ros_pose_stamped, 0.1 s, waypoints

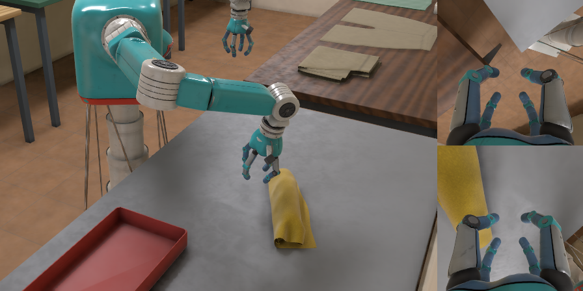R 348 -517 95, -19 13 -97, -57 79 21, 52, tips 0 -33 123, 33 0 123, 0 32 123, -33 0 123. L 413 215 146, -1 0 -100, -47 -88 0, 52, tips 0 32 123, 33 0 123, 0 -33 123, -32 0 123. Base. Camera 86 -1665 849, 12 86 -50, 99 -13 2
right_pose: {position: {x: 0.3481, y: -0.5171, z: 0.0952}, orientation: {x: 0.309, y: -0.944, z: -0.091, w: 0.070}}
right_gripper: {position: 0.0518}
right_thumb: {thumb_x: 0.0000, thumb_y: -0.0329, thumb_z: 0.1232}
right_index: {index_x: 0.0326, index_y: 0.0000, index_z: 0.1235}
right_middle: {middle_x: 0.0000, middle_y: 0.0323, middle_z: 0.1234}
right_ring: {ring_x: -0.0331, ring_y: 0.0000, ring_z: 0.1228}
left_pose: {position: {x: 0.4126, y: 0.2152, z: 0.1456}, orientation: {x: -0.970, y: 0.244, z: 0.005, w: 0.000}}
left_gripper: {position: 0.0520}
left_thumb: {thumb_x: 0.0000, thumb_y: 0.0325, thumb_z: 0.1231}
left_index: {index_x: 0.0326, index_y: 0.0000, index_z: 0.1231}
left_middle: {middle_x: 0.0000, middle_y: -0.0329, middle_z: 0.1229}
left_ring: {ring_x: -0.0324, ring_y: 0.0000, ring_z: 0.1232}
base: {forward: 0.0000, left: 0.0000, turn_left: 0.000}

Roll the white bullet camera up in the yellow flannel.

right_pose: {position: {x: 0.3269, y: -0.5288, z: 0.0949}, orientation: {x: 0.313, y: -0.943, z: -0.089, w: 0.072}}
right_gripper: {position: 0.0531}
right_thumb: {thumb_x: 0.0000, thumb_y: -0.0326, thumb_z: 0.1231}
right_index: {index_x: 0.0330, index_y: 0.0000, index_z: 0.1234}
right_middle: {middle_x: 0.0000, middle_y: 0.0323, middle_z: 0.1236}
right_ring: {ring_x: -0.0333, ring_y: 0.0000, ring_z: 0.1236}
left_pose: {position: {x: 0.4148, y: 0.2150, z: 0.1451}, orientation: {x: -0.969, y: 0.249, z: 0.005, w: 0.000}}
left_gripper: {position: 0.0519}
left_thumb: {thumb_x: 0.0000, thumb_y: 0.0316, thumb_z: 0.1231}
left_index: {index_x: 0.0320, index_y: 0.0000, index_z: 0.1229}
left_middle: {middle_x: 0.0000, middle_y: -0.0324, middle_z: 0.1227}
left_ring: {ring_x: -0.0321, ring_y: 0.0000, ring_z: 0.1231}
base: {forward: 0.0012, left: -0.0018, turn_left: 0.031}
